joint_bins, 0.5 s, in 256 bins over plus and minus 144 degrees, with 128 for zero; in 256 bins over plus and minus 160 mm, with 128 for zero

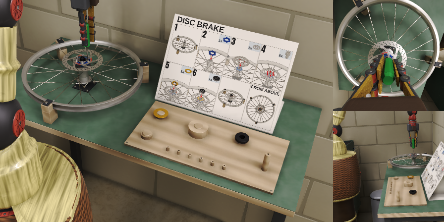R joints 3 23 27 77 0 53 94, 676 -32 195, 0 0 -100, -99 12 0, 21. Torso joints 251. Base. Camera -619 -385 969, 78 4 -63, 9 -99 4

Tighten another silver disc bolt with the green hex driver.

128 128 128 128 128 129 123 23 128 128 128 128
